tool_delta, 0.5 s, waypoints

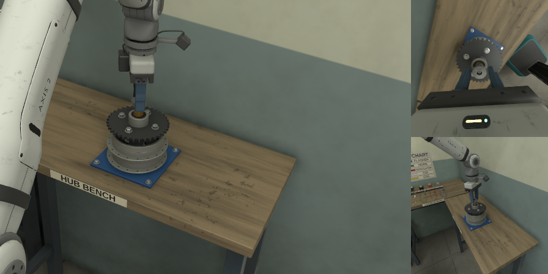R -82 596 938, 0 100 0, 18 0 -98, 41. Camera 1581, 6 59 81, 99 -11 0

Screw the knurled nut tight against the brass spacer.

R500500500500500386500
